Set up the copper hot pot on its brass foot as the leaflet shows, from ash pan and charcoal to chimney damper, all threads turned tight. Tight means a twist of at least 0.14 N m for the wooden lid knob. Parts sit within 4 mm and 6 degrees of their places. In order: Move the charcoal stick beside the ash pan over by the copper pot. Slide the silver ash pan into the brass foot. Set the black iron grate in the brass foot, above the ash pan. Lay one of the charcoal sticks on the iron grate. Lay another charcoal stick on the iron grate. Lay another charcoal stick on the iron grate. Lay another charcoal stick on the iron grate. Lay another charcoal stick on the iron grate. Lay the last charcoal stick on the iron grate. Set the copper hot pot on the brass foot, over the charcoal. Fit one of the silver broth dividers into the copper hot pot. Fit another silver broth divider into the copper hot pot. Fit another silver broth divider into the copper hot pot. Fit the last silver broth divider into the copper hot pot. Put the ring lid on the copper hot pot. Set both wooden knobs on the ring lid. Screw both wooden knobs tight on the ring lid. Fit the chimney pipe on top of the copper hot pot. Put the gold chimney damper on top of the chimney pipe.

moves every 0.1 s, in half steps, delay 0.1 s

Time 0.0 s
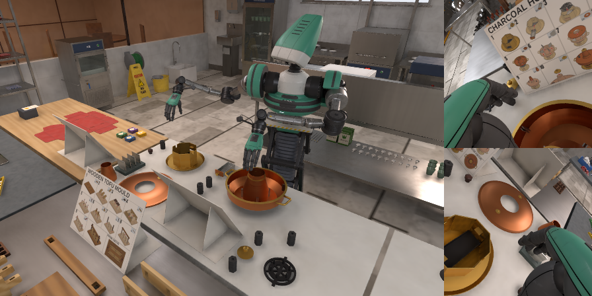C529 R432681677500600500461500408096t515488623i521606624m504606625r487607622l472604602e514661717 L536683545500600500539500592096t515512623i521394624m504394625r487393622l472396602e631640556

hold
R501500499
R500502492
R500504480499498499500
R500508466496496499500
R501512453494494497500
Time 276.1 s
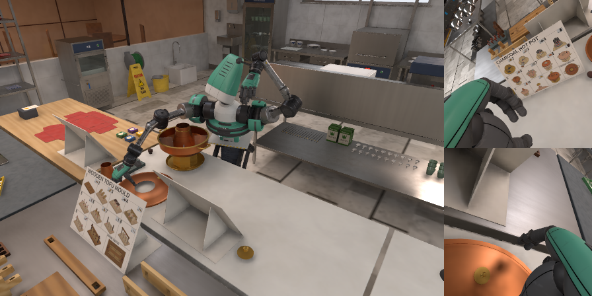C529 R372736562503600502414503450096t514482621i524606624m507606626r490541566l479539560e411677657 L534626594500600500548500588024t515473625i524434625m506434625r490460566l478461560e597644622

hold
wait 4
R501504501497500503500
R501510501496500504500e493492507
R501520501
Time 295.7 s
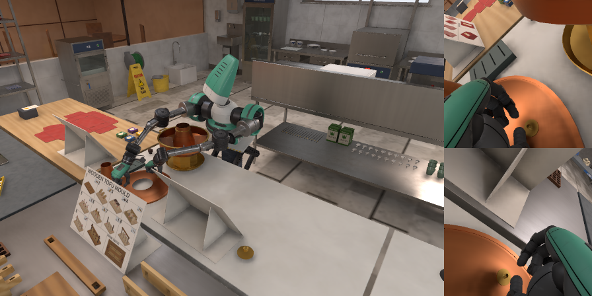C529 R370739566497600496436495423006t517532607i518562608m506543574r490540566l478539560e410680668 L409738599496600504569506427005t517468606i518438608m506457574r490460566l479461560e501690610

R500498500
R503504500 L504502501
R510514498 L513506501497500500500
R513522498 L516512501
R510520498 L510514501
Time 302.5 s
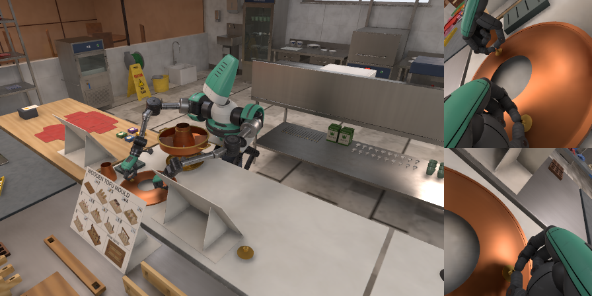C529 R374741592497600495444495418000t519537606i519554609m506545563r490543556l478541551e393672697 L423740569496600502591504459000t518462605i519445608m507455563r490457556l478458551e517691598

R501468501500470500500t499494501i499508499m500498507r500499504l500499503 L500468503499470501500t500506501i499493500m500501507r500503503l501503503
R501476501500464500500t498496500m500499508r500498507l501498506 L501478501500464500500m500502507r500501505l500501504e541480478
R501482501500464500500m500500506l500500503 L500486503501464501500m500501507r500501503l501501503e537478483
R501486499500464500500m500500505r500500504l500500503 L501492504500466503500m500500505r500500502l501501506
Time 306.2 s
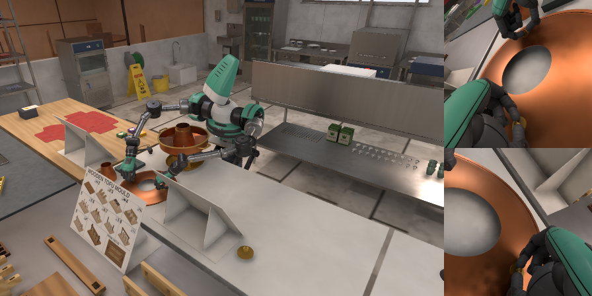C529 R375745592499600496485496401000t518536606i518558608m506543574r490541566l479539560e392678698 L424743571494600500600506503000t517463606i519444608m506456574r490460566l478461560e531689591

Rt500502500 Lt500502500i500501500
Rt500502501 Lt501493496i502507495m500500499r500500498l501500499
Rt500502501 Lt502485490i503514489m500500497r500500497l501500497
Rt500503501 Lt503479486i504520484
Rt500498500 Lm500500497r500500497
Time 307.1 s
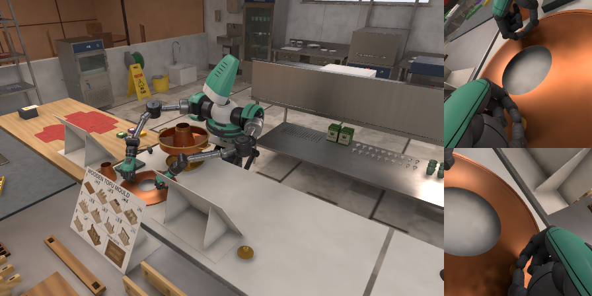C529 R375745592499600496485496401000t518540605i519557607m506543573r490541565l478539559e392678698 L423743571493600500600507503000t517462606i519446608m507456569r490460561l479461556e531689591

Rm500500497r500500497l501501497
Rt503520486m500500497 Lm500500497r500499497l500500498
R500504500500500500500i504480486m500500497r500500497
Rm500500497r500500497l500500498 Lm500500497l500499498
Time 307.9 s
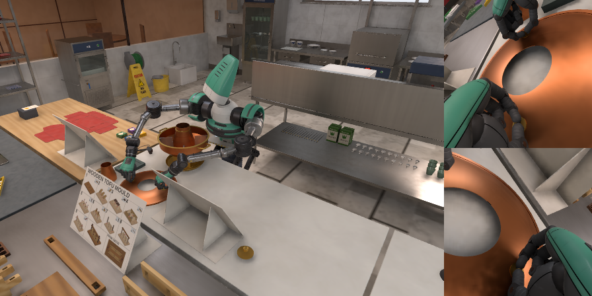C529 R375745592499600495485495401000t518540605i519557607m507543566r490541559l479540553e392678698 L423743571493600500600507503000t517462606i519446608m507456563r490459557l478459552e531689591

R501490501t503520485m500501498r500501499l500501499 L500490500r500498499
R501484501 L500482500t503481487i504520485l500499499
R500476500 L500474500t504480486i505520484
R500474500m500501499r499501499l500501499 L501476501t504479484i505521482
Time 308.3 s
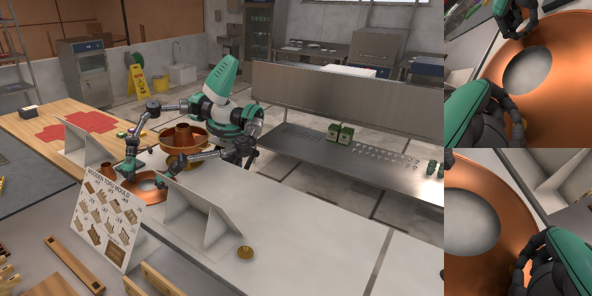C529 R375744592499600496485496401000t518540606i519556608m507544563r490542557l478541552e391678699 L423742571494600500600506503000t517462606i519447608m507455562r490457556l478458551e531688591

L501486501
R501490501
hold
hold
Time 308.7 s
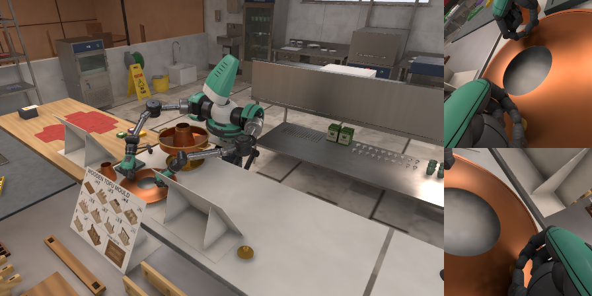C529 R375741592499600496485496401000t518540606i519556608m507545562r490543556l478542551e391677699 L423739571494600500600506503000t517463606i519447609m507455562r490457556l478458551e531687591

hold
hold
R503494503
hold
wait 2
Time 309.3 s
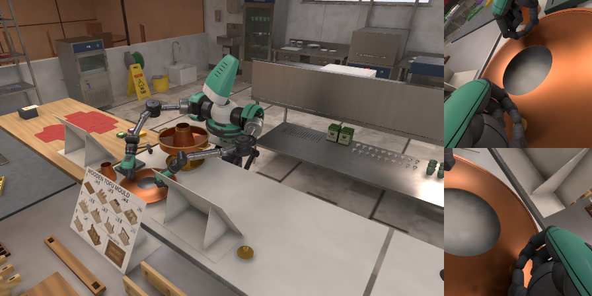C529 R375741592499600496485496401000t518540606i519556608m507545562r489543556l478542551e391677700 L423739570494600500600506503000t517463606i519447609m507455562r490457556l478458551e532687591

R497492497 L499492496
R493488490 L494488489
R490480482 L490480482
R486472478 L486474478e475486509
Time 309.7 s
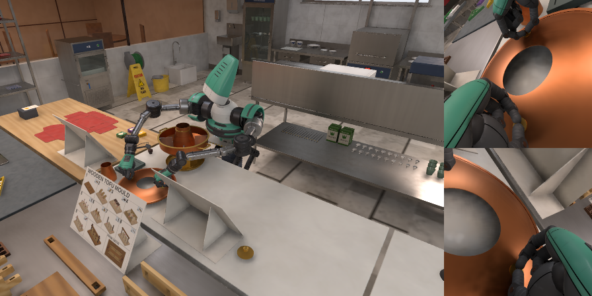C529 R374740590499600496485496401000t518540606i519556608m507545562r489543556l478542551e392677698 L422738569494600500600506503000t517462606i519447609m507455562r490457556l478458551e530687591

R486458478 L486460478
R489446480 L489448480
R491438486e510474484 L491438486
R496438493 L497434492
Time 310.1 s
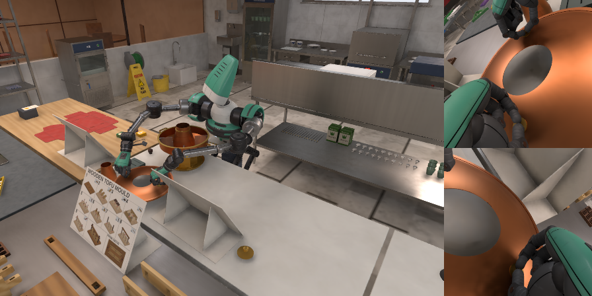C529 R371732586499600496485496401000t518540606i519556608m507545562r489543556l478542551e393676694 L419730564494600500600506502000t517463606i519447609m507455562r490457556l478458551e525684593

R499456499 L500454497
hold
hold
R500496500
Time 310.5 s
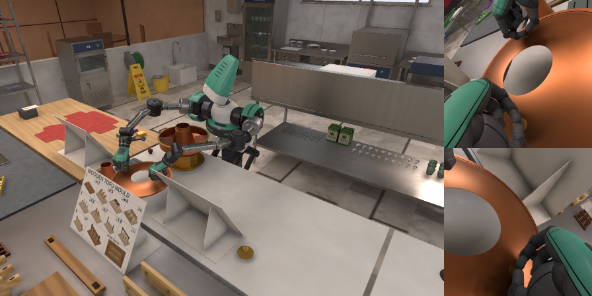C529 R371725585499600496485496401000t518540606i519556608m507545562r489543556l478542551e394673692 L419723564494600500600506502000t517462606i519447609m507455562r490457556l478458551e523681594

R501490501 L501492501
R503472503 L503474503
R501452504 L503452503
R503430506 L504430504
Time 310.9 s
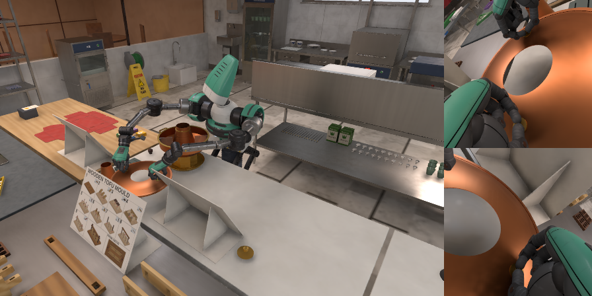C529 R371723585499600496485496401000t518540606i519556608m507545562r489543556l478542551e394672692 L419721563494600500600506502000t517462606i519447609m507455562r490457556l478458551e523680594

R504418507 L506416506
R510410510 L510408507e501456504
R513408513500502500500 L513408510e504454504
R517408520 L517410514500502500500e510454504
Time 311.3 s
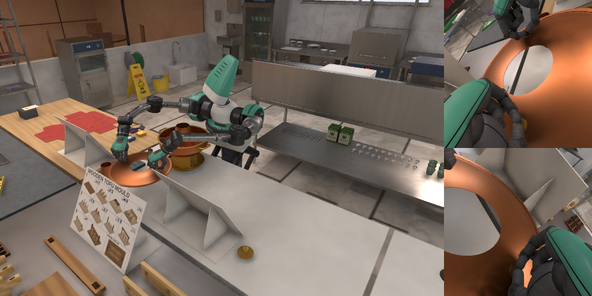C529 R372707586499600495485495401000t518541606i519556608m507545562r489543556l478542551e395667693 L420705564494600499600506502000t517462606i519447609m507455562r490457556l478458551e523674594

R521412524500502500500 L520412520
R527414529500502500500e504458524 L527414524500502500500
R534420536500504500500 L531420531500502500500
R543426545500504500500 L539428535500504500500
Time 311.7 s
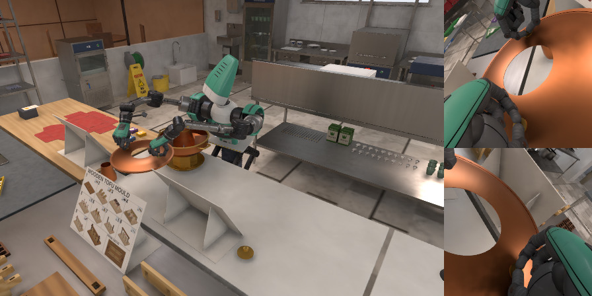C529 R376690591499600495484495401000t518541606i519556608m507545562r489543556l478542551e396659697 L424688569493600499600507501000t517462606i519447609m507455562r490457556l478458551e526665594

R547434552500506500500 L544434541500506500500
R554446559501506499500 L551446548501506499500
R559458563501506499500 L556458552501506499500e558482490
R564470566500506500500 L558472555500506500500e564488490
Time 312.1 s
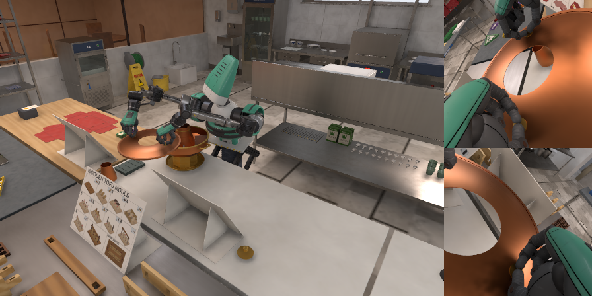C529 R388677603499600496479495402000t518541606i519556608m507545562r489543556l478542551e395653710 L435676579494600500600506496000t517462606i519447609m507455562r490457556l478458551e538660592

R567480569500506500500 L561480557500506500500e564496490
R567488571501506499500 L563488559503508500500e564500492
R566490570501506499500 L560490559503508500500e561500495
R563492567501506499500 L557492556501506499500e555500498
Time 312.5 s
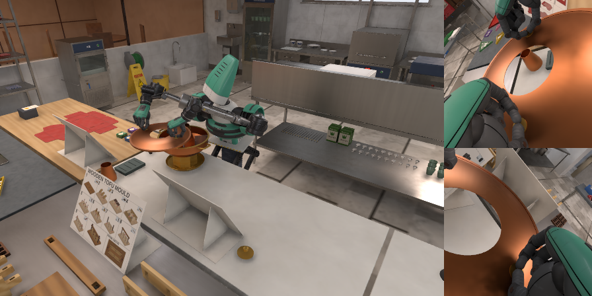C529 R401675617498600495475495403000t518541606i519556608m507545562r489543556l478542551e394653722 L447673590493600500599507492000t517462606i519447609m507455562r490457556l478458551e551659591

R561492563501506499500 L554490553501506499500e550498501
R550494552501506499500 L547492543501506499500
R537496539 L534494531
R519496521 L517496517
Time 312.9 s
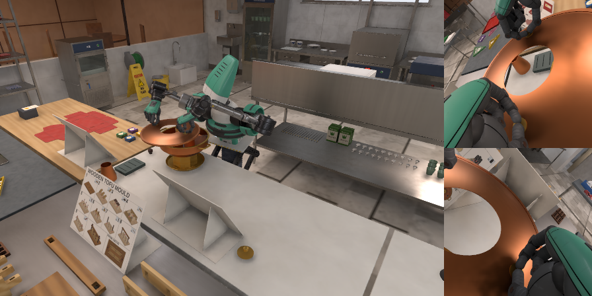C529 R411674626498600495471495404000t518541606i519556608m507545562r489543556l478542551e394654728 L456672599493600500599507488000t517462606i519447609m507455562r490457556l478458551e559659591

L506498506
hold
R500498500
B499500499
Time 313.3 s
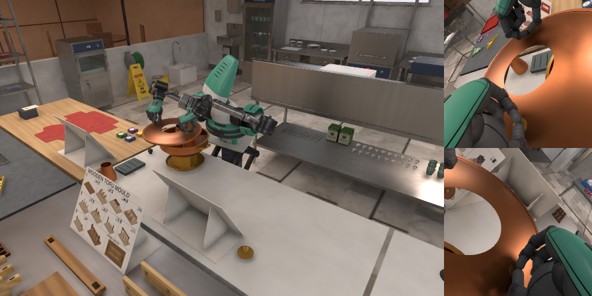C529 R412674628498600496471495404000t518541606i519556608m507545562r489543556l478542551e394655730 L457672600494600500599506488000t517462606i519447609m507455562r490457556l478458551e561659591

B491499495
B476498489
B460497482
B450497477
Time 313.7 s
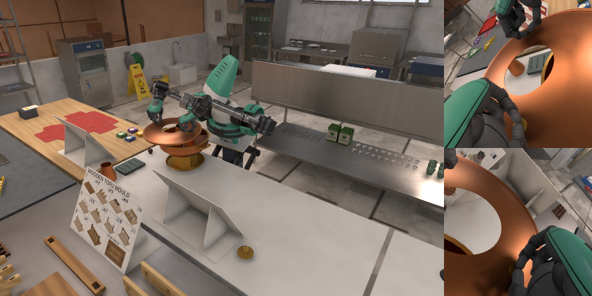C529 R413675634499600497469497405000t518541606i519556608m507545562r489543556l478542551e396654735 L457673605494600501599506486000t517462606i519447609m507455562r490457556l478458551e561659594

B446497475
B450497477
B461497482
B477499489
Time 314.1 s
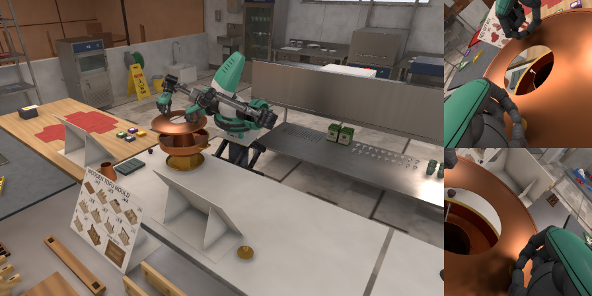C529 R421673662498600495463495407000t518541606i519556608m507545562r489543556l478542551e409654761 L462672630494600500598506479000t517462606i519447609m507455562r490457556l478458551e564659609

hold
hold
Lt504479485
hold
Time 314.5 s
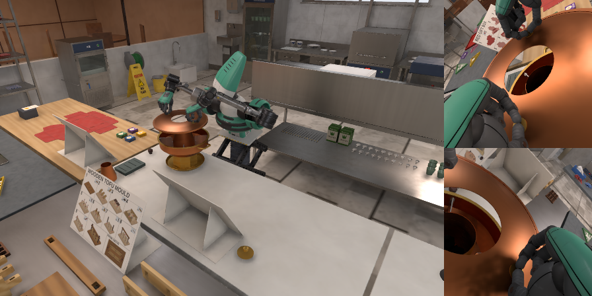C529 R421674664498600496462496408000t518541606i519556608m507545562r489543556l478542551e413655768 L462673632494600501597506478000t517462606i519447609m507455562r490457556l478458551e565659613

hold
hold
hold
hold
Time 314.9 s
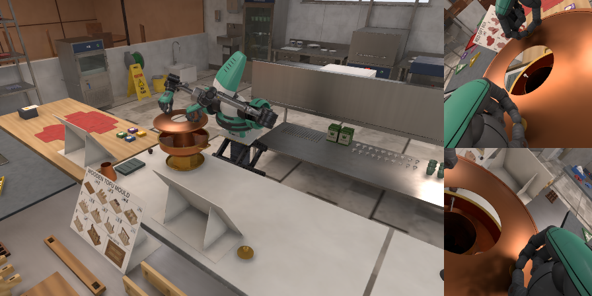C529 R421674666498600496462496408000t518541606i519556608m507545562r489543556l478542551e413654768 L463672633494600501597506478000t517462606i519447609m507455562r490457556l478458551e565659614

Rt503520485i505480484
hold
R504496504 L504496504
R510496504500498500500 L513496507500498500500
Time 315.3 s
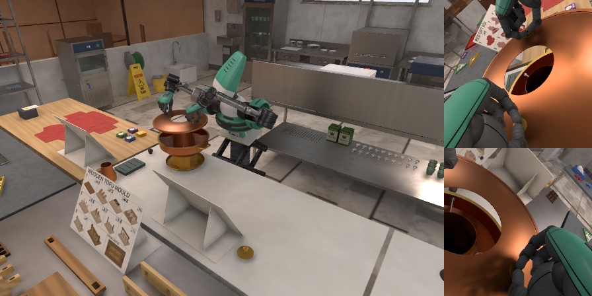C529 R421674665498600496462496408000t518540606i519556608m507545562r489543556l478542551e413655768 L463672633494600501597506478000t517462606i519447609m507455562r490457556l478458551e565659613

R516498504 L520500508
R514506503 L517506505500498500500
R509512503 L509510503
L501508501
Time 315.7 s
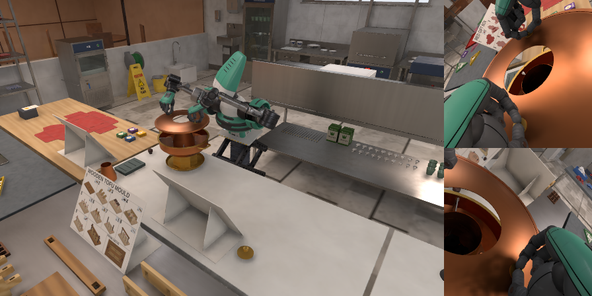C529 R424675666498600496463496407000t518540606i519556608m507545562r489543556l478542551e413655768 L466674634494600501598506480000t517462606i519447609m507455562r490457556l478458551e567660613

hold
hold
hold
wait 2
R501498501 L503496503
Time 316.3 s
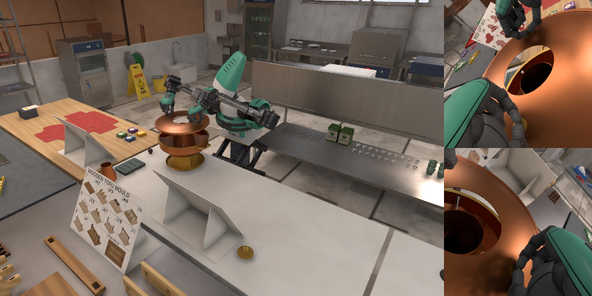C529 R424676666498600496463496407000t518540606i519556608m507545562r489543556l478542551e413655769 L465675634494600501598506480000t517462606i519447609m507455562r490457556l478458551e568660613

hold
hold
hold
R500518497496494501500 L506514506496494501500
R497540494494490503500 L509536511494490503500
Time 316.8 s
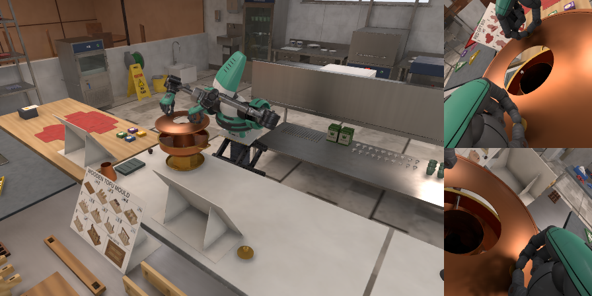C529 R424676666498600496463496407000t518540606i519556608m507545562r489543556l478542551e413655769 L466675634494600501598506480000t517462606i519447609m507455562r490457556l478458551e568660613

R496558496496492501500 L506556511
R499562499499496501500 L503564506
R501560501 L501562501e516522496
R501552501 L501552501e513512498
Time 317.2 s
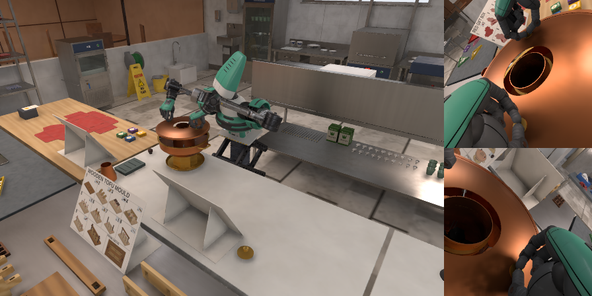C529 R423689665497600494468493406000t518540606i519556608m507545562r489543556l478542551e411662772 L466687635493600498598507484000t517462606i519447609m507455562r490457556l478458551e572665612

R501536501 L501536501
R503520503 L501522501
R501508501 L501508501
R501500501
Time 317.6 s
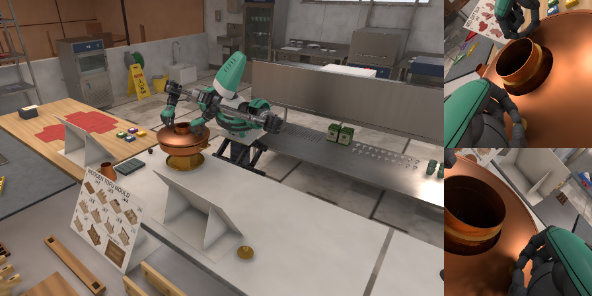C529 R423696665497600494468493406000t518540606i519556608m507545562r489543556l478542551e411664772 L466694635493600499598507484000t517462606i519447609m507455562r490457556l478458551e573667612

L501496501
hold
R503496503 L501496501
R504498507499508501500 L497498494499506501500
R509498511499514501500 L493502490500512503500
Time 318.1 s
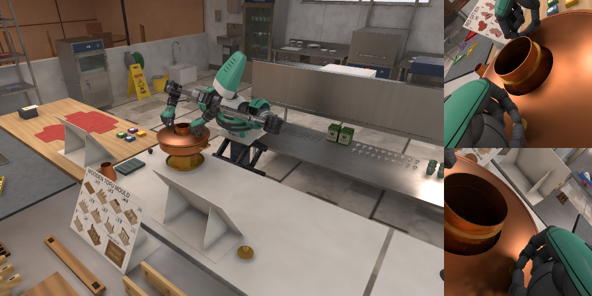C529 R423697665497600494467493406000t518540606i519556608m507545562r489543556l478542551e411664772 L466695635493600498598507484000t517462606i519447609m507455562r490457556l478458551e573667612

R506502508 L496506493500510503500
R504508504501504501500 L501510499500504500500
R501512501 L501510501
R501510501 L501512501
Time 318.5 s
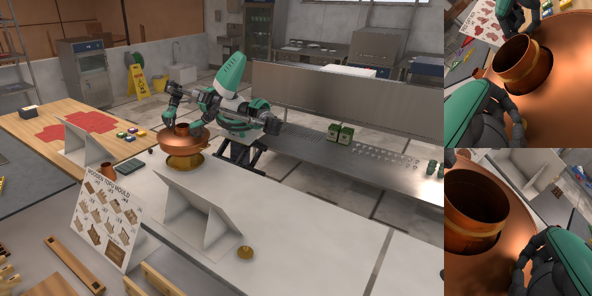C529 R424698666496600494461493408000t518540606i519556608m507545562r489543556l478542551e411664773 L465697634492600499597508478000t517462606i519447609m507455562r490457556l478458551e573669611

R501508501 L501508501
R501506501 L501504501
L501502501
hold
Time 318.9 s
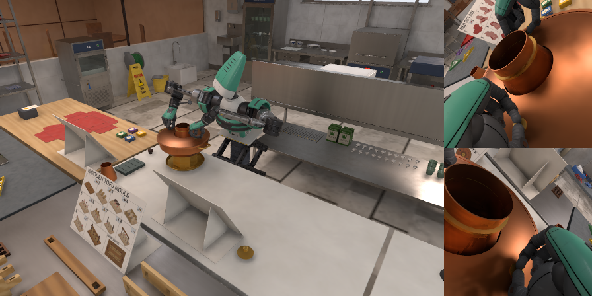C529 R424700666496600494461493408000t518540606i519556608m507545562r489543556l478542551e411665773 L465698634492600499597508478000t517462606i519447609m507455562r490457556l478458551e573670611

hold
R501494501 L501494501
R501488501e503490503 L501486501
R501480501 L500480500
R501478501 L501476501
R501482501
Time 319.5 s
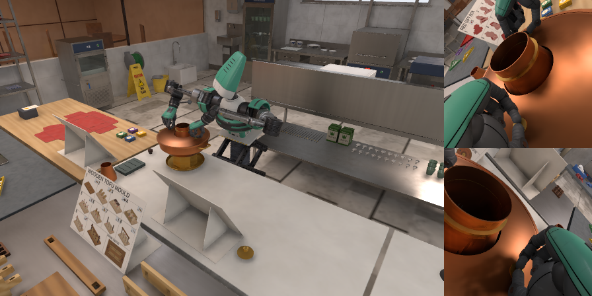C529 R424699666496600494461493408000t518540606i519556608m507545562r489543556l478542551e411664773 L465697634492600499597508478000t517462606i519447609m507455562r490457556l478458551e573669611

hold
hold
hold
hold
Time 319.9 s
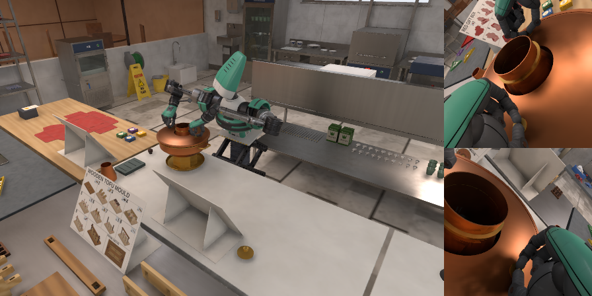C529 R424697666496600494461493408000t518540606i519556608m507545562r489543556l478542551e411663773 L465695634492600499597508478000t517462606i519447609m507455562r490457556l478458551e572669611

R494498492499488499500 L507496510500488500500
R489500483499476499500 L513496518500478500500
R491504486499480499500 L511500517500482500500
R497506494 L506506508
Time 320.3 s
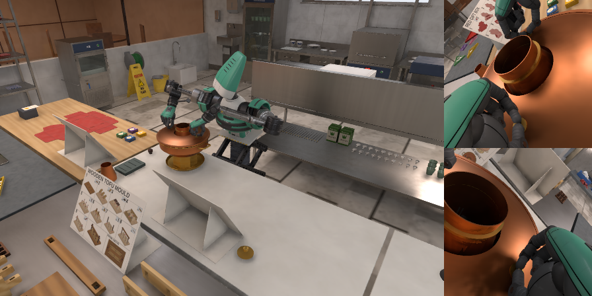C529 R422697664497600494469493405000t518540606i519556608m507545562r489543556l478542551e411664772 L466695635492600498599508486000t517462606i519447609m507455562r490457556l478458551e574668612

R500510500 L501510501
R501510501 L501512501e501496501
R501508501 L501508501
R501504501 L501504501
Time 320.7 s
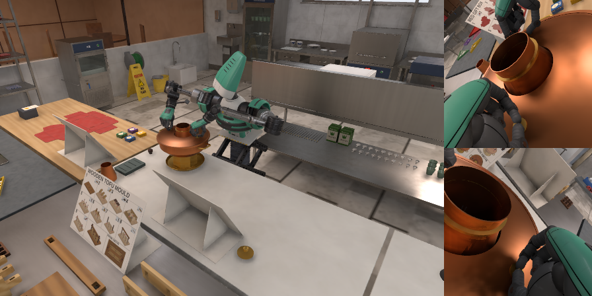C529 R422700663498600493472493404000t518540606i519556608m507545562r489543556l478542551e411665773 L467698636492600498599507489000t517462606i519447609m507455562r490457556l478458551e575668612

hold
R501504501
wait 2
R501496501 L501492501t504479486i505521481
R501488501 L501486501
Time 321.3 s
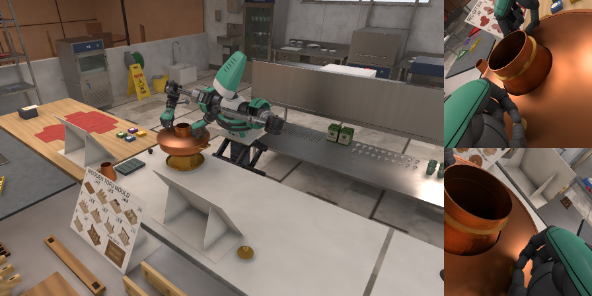C529 R422700663497600493472492404000t518541606i519556608m507545562r489543556l478542551e411665773 L467698636492600498599508489000t517462606i519447609m507455562r490457556l478458551e575668612

R501482501 L500478500
R501478501 L500476500
R503484503
hold
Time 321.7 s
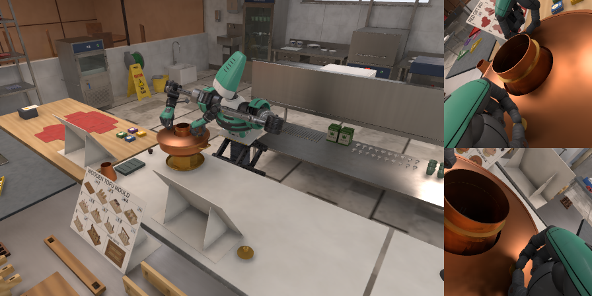C529 R422698663498600493472493404000t518540606i519556608m507545562r489543556l478542551e411664772 L467696636492600498599508489000t517462606i519447609m507455562r490457556l478458551e574667612

hold
L501496501
R503496503500502500500 L500496500
R507496510500512503500 L496496493500510500500
R511496517500522503500 L491500486500520500500
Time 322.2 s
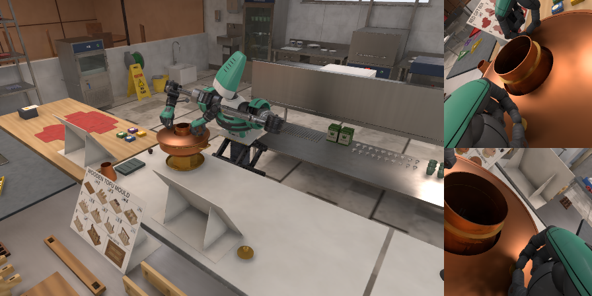C529 R422697664498600493472493404000t518540606i519556608m507545562r489543556l478542551e411664772 L467695636492600498599508489000t517463606i519447609m507455562r490457556l478458551e574667612

R511500514 L493504487499518501500
R504506507500508500500 L497508494
R501512501 L500510500
R501512501 L501510501
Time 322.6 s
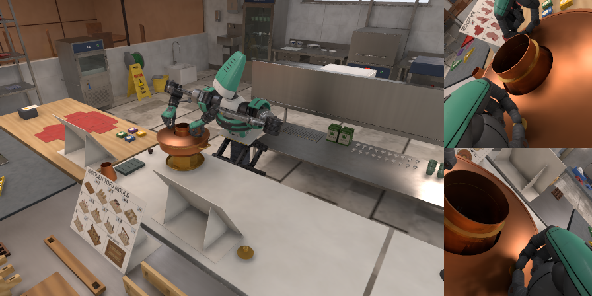C529 R424698666496600493462492408000t518540606i519556608m507545562r489543556l478542551e411664773 L465696634492600498597508478000t517462606i519447609m507455562r490457556l478458551e573669611

R501508501 L501508501
R501504501 L501504501
L501502501
Rt503520486i505480483 L501502501501500499500
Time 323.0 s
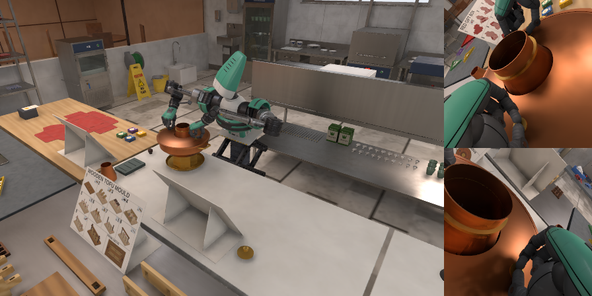C529 R424700666495600493462492408000t518540606i519556608m507545562r489543556l478542551e411665773 L465698634491600498597508478000t517462606i519447609m507455562r490457556l478458551e573670611

hold
hold
R501496501 L501494501
R501488501 L501486501
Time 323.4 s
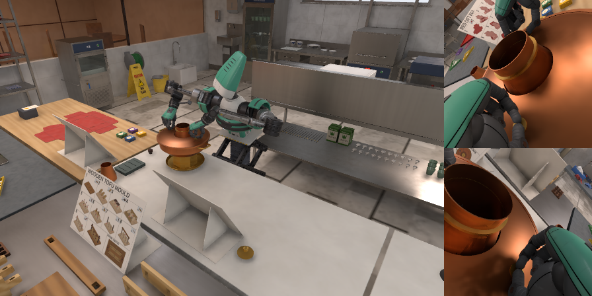C529 R424700666496600494462492408000t518540606i519556608m507545562r489543556l478542551e411665773 L465698634492600499597508478000t517462606i519447609m507455562r490457556l478458551e573670611

R501480501 L501480501
R501476501 L501478501
L501484501
hold
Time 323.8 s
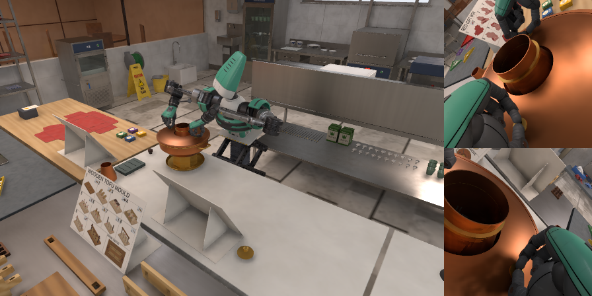C529 R424697666496600494462493408000t518540606i519556608m507545562r489543556l478542551e411664773 L465696634492600499597508478000t517463606i519447609m507455562r490457556l478458551e573669611

R500496500
hold
L501498501
R501500501 L501502501
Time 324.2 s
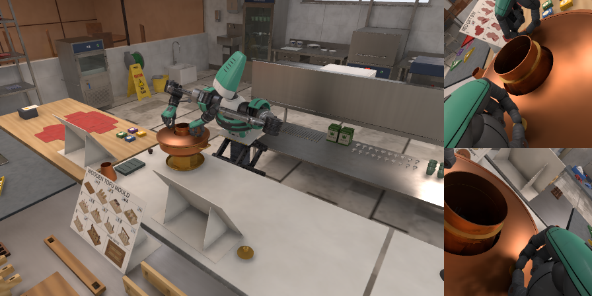C529 R424697666496600494462493408000t518540606i519556608m507545562r489543556l478542551e411664773 L465695634492600499597508478000t517463606i519447609m507455562r490457556l478458551e572669611

R501506501501500499500 L501506501
R501510501 L501510501501500499500
R500510500 L501510501
R501510501e501498504 L501510501
